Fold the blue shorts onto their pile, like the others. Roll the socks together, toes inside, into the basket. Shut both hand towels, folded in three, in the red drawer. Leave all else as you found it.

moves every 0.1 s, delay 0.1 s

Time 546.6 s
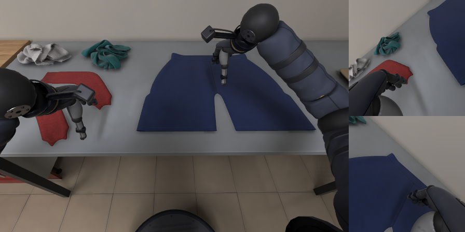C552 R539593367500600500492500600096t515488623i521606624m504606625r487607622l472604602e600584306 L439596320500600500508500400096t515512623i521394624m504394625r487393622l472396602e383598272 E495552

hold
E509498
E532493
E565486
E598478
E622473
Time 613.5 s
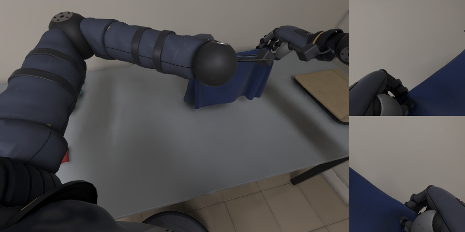C552 R570577366479588542473453584001t519547620i522564626m504563626r487557622l473559610e624566257 L521577356504588547506547412000t517452620i518436626m504439625r488443622l472442609e445550340 E522552

R500472499e500476501 L500472499e501475500
R500474499e500477501 L500474500e501476500
R500478500e500478500 L500478500e500478500
R500480500e500479500 L500480500e500479500
R500483500e500481499 L500484500e500482500
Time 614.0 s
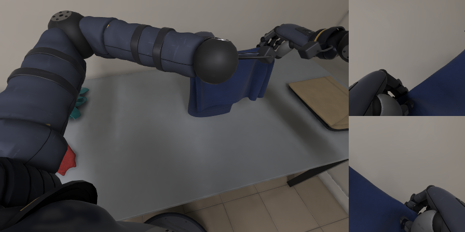C552 R570576366479588542473453584001t519548620i522564626m504563626r487557622l473559610e624567258 L521576356504588547506547412000t517452620i518436626m504439625r488443622l472442609e445550340 E522552

R500490499e500488499 L499490499e500488500
L499497499
hold
hold
hold
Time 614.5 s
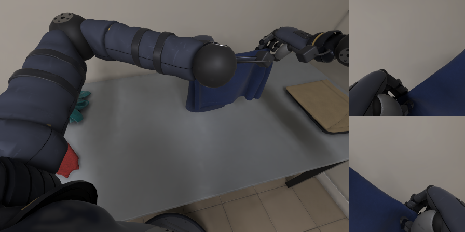C552 R570578366479588542472453584001t519547620i522564626m504563626r487557622l473559610e624567257 L521578356504588547506547412000t517452620i518436626m504439625r488443622l472442609e445550340 E522552

hold
hold
hold
hold
hold
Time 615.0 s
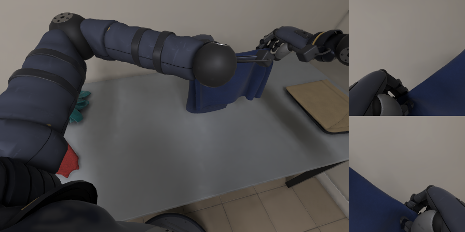C552 R570577366479588542473453584001t519547620i522564626m504563626r487557622l473559610e624567257 L521577356504588547506547412000t517452620i518436626m504439625r488443622l472442609e445550340 E522552

hold
hold
hold
hold
hold
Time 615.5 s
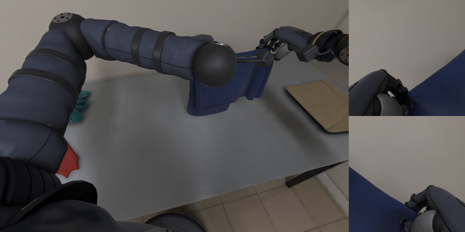C552 R570577366479588542472453584001t519547620i522564626m504563626r487557622l473559610e624567257 L521577356504588547506547412000t517452620i518436626m504439625r488443622l472442609e445550340 E522552

hold
hold
hold
hold
hold
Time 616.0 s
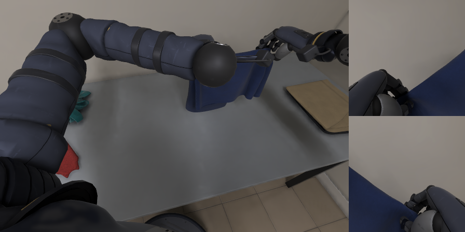C552 R570577366479588542472453584001t519547620i522564626m504563626r487557622l473559610e624567257 L521577356504588547506547412000t517452620i518436626m504439625r488443622l472442609e445550340 E522552

hold
hold
hold
hold
hold
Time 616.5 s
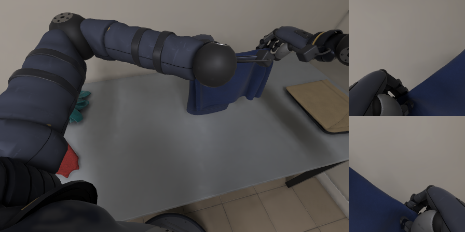C552 R570577366479588542472453584001t519547620i522564626m504563626r487557622l473559610e624567257 L521577356504588547506547412000t517452620i518436626m504439625r488443622l472442609e445550340 E522552

hold
hold
hold
hold
hold
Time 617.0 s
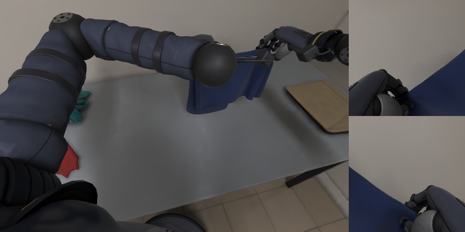C552 R570577366479588542472453584001t519547620i522564626m504563626r487557622l473559610e624567257 L521577356504588547506547412000t517452620i518436626m504439625r488443622l472442609e445550340 E522552

hold
hold
hold
hold
hold
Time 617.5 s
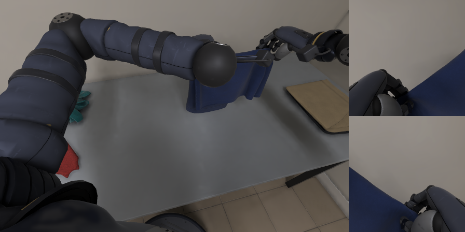C552 R570577366479588542472453584001t519547620i522564626m504563626r487557622l473559610e624567257 L521577356504588547506547412000t517452620i518436626m504439625r488443622l472442609e445550340 E522552

B500500496
B500500487
B500500476
L502499499 B500500467
B500500458
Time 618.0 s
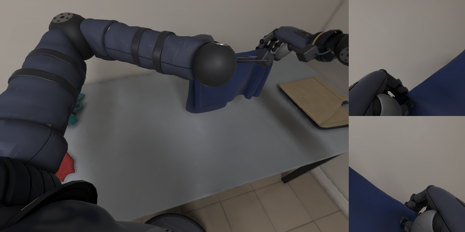C552 R570577366479588542472453584001t519547620i522564626m504563626r487557622l473559610e624567257 L521577356504588547506547412000t517452620i518436626m504439625r488443622l472442609e446550340 E522552

R502499499 B500500450
L501499499 B500500443
R501499498500501500500 B500500437
B500500431
B500500426
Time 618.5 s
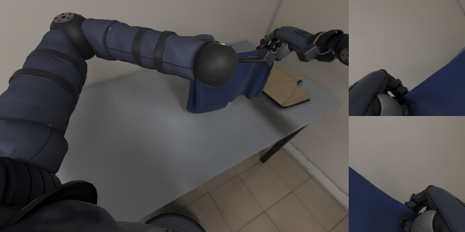C552 R570577365479588542473453584001t518547620i522564626m504563626r487557622l473559610e624566257 L521577356504588547506547412000t517452620i518436626m504439625r488443621l472442609e446550340 E522552

B500500423
B500500422
R500499499 L500499499 B500500421
B500500421
B500500423
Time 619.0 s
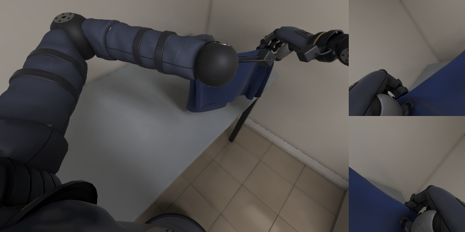C552 R570577365479588542473453584001t518547620i522564626m504563626r487557622l473559610e624566257 L521577356504588547506547412000t517452620i518436626m504439625r488443621l472442609e446550340 E522552

B500500426
B500500430
B500500436
B500500442
B500500450
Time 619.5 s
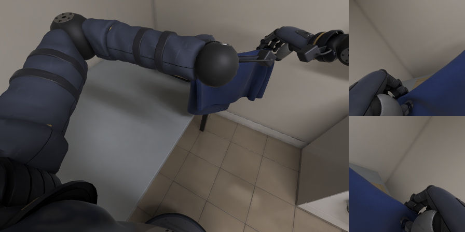C552 R570577365479588542473453584001t518547620i522564626m504563626r487557622l473559610e624567257 L521577356504588547506547412000t518452620i518436626m504439625r488444621l472442609e446550340 E522552

R499499500 B500500458
R498499500 L498500499 B500500466
B500500475
R498499500 L498499500 B500500486
R498499501 L498499501 B501500495
